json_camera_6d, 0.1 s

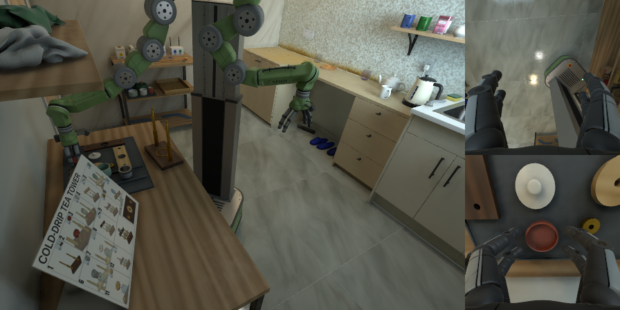R -761 12 1227, -7 82 57, 49 53 -70, 68, tips 18 -42 147, 18 42 147, -18 42 147, -18 -42 147. L 299 -140 1209, -7 82 57, -91 19 -38, 126, tips 18 74 147, 18 -74 147, -18 -74 147, -18 74 147. Base. Camera 791, 7 -82 -57
{"right": {"position": [-0.761, 0.012, 1.227], "rotation": [0.871, -0.234, 0.433, 0.488, 0.528, -0.695], "gripper": 0.068, "thumb": [0.018, -0.042, 0.147], "index": [0.018, 0.042, 0.147], "middle": [-0.018, 0.042, 0.147], "ring": [-0.018, -0.042, 0.147]}, "left": {"position": [0.299, -0.140, 1.209], "rotation": [0.416, 0.542, -0.730, -0.907, 0.190, -0.376], "gripper": 0.126, "thumb": [0.018, 0.074, 0.147], "index": [0.018, -0.074, 0.147], "middle": [-0.018, -0.074, 0.147], "ring": [-0.018, 0.074, 0.147]}, "base": [0.000, 0.000, 0.000]}

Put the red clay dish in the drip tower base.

{"right": {"position": [-0.761, 0.019, 1.232], "rotation": [0.870, -0.231, 0.435, 0.488, 0.528, -0.695], "gripper": 0.068, "thumb": [0.018, -0.042, 0.147], "index": [0.018, 0.042, 0.147], "middle": [-0.018, 0.042, 0.147], "ring": [-0.018, -0.042, 0.147]}, "left": {"position": [0.299, -0.140, 1.210], "rotation": [0.416, 0.542, -0.730, -0.907, 0.190, -0.376], "gripper": 0.126, "thumb": [0.018, 0.074, 0.147], "index": [0.018, -0.074, 0.147], "middle": [-0.018, -0.074, 0.147], "ring": [-0.018, 0.074, 0.147]}, "base": [0.000, 0.000, 0.000]}
